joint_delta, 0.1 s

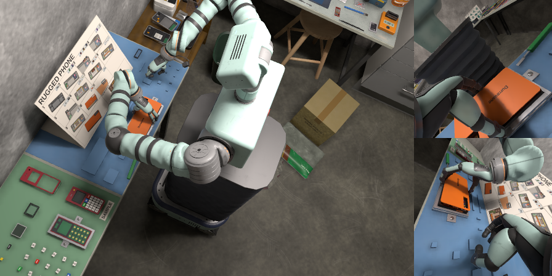R joints 55 70 -83 124 49 -40 47, 377 -165 863, 0 0 -100, 64 77 0, 9, tips 14 24 91, 15 56 92, 5 36 62. L joints 68 17 -80 73 -115 113 31, 341 16 833, -1 7 -100, 100 -1 -1, 78, tips 15 5 104, 18 -85 105, 3 -85 106. Torso joints 296. Base. Camera 80 625 2297, -1 -40 -92, -91 -38 17

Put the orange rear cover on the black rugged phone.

R500499500500500499501501t501500500i500500500m500500500 L506488487483495505503486t500490501i499504501m500504501 B500500500
